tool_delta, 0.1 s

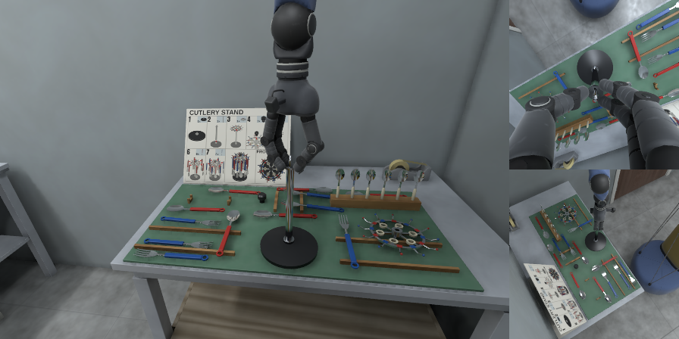R 70 245 525, 0 100 0, -77 0 63, 15, tips 0 -20 176, 15 17 178, -15 18 178. Base. Camera 504, -2 44 90, 100 5 0

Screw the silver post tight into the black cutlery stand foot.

R499499500500500514485t500519492i500483493m500483493
